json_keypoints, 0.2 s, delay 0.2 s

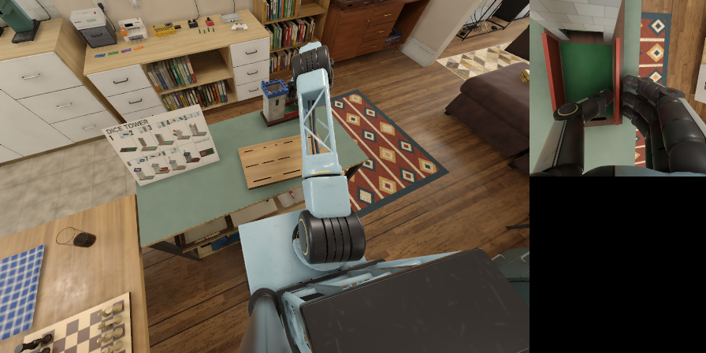R 928 -237 55, 11 26 -96, 99 8 14, 14, tips 0 -20 176, 30 17 178, 0 17 178, -30 17 178. Camera -4 186 844, 48 -12 -87, -25 -97 0
{"arm": {"points": [915.0, -267.9, 169.7, 911.8, -238.4, 52.2, 945.0, -235.6, 56.8], "thumb": [0.0, -19.8, 175.9], "index": [30.3, 17.2, 177.7], "middle": [0.0, 17.1, 178.3], "ring": [-30.3, 17.3, 178.3]}}

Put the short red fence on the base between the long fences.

{"arm": {"points": [910.5, -272.3, 203.4, 898.3, -243.6, 84.7, 949.5, -239.3, 91.8], "thumb": [0.0, -28.8, 175.9], "index": [30.3, 26.2, 177.7], "middle": [0.0, 26.1, 178.4], "ring": [-30.3, 26.3, 178.3]}}
